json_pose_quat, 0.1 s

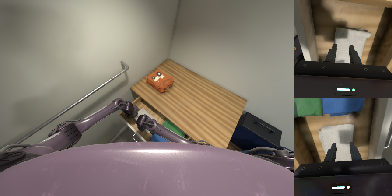R 356 2 430, 14 -13 -98, -72 67 -19, 34. L 451 105 429, 15 -13 -98, 72 -67 20, 32. Base. Head 0 58. Camera 124 1 1235, 53 0 -85, 0 -100 0
{"right": {"position": [0.356, 0.002, 0.430], "rotation": [0.039, -0.398, 0.912, -0.089], "gripper": 0.034}, "left": {"position": [0.451, 0.105, 0.429], "rotation": [0.089, 0.913, 0.397, 0.041], "gripper": 0.032}, "base": [0.000, 0.000, 0.000], "head": [0.000, 1.012]}

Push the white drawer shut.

{"right": {"position": [0.352, 0.000, 0.453], "rotation": [0.047, -0.397, 0.910, -0.107]}, "left": {"position": [0.447, 0.104, 0.453], "rotation": [0.106, 0.911, 0.397, 0.047]}}
